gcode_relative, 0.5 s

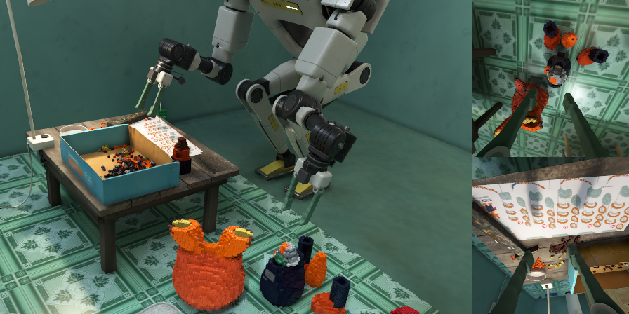R 662 -230 390, 43 0 -91, 0 100 0, 76. L 601 523 315, 14 -14 -98, 2 99 -14, 57. Camera 1496 1226 1017, -61 -67 -43, -77 64 9

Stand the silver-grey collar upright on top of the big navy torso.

M2
